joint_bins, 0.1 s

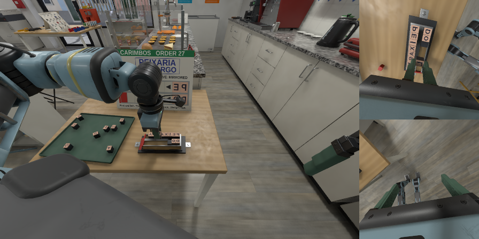R joints 138 52 -80 123 -69 104 -106, 400 -220 214, 0 0 -100, 0 -100 0, 110. L joints -43 128 77 124 97 -85 1, 430 220 93, 0 0 -100, -93 -36 0, 19. Torso joints 340. Base. Camera 210 33 443, 64 29 -71, 41 -91 0

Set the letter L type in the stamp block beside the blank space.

128 128 128 128 128 128 128 255 127 130 127 128 127 130 131 30 128 128 128 128
